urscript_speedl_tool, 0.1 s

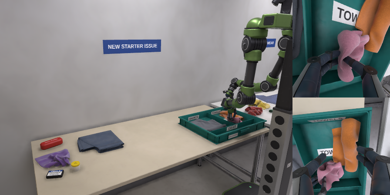R 835 673 2069, -2 100 5, 86 -1 50, 76, tips 0 -47 146, 12 46 146, -12 46 147. L 820 751 1878, 27 93 24, 78 -36 52, 5, tips 0 12 144, 12 -10 145, -12 -11 145. Base. Camera 815, 0 28 96, 100 0 0

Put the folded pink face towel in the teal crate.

speedl(in_tool([0.000, 0.000, 0.000, 0.00, 0.00, 0.00]), a=5) # right
rq_move(100) # right
set_thumb([0.000, 0.000, 0.000]) # right
set_index([0.000, 0.000, 0.000]) # right
set_middle([0.000, 0.000, 0.000]) # right
speedl(in_tool([0.006, -0.019, 0.027, 0.24, -0.07, -0.06]), a=5) # left
rq_move(255) # left
set_thumb([0.000, 0.000, 0.000]) # left
set_index([0.000, 0.000, 0.000]) # left
set_middle([0.000, 0.000, 0.000]) # left
set_base([0.000, 0.000, 0.00])
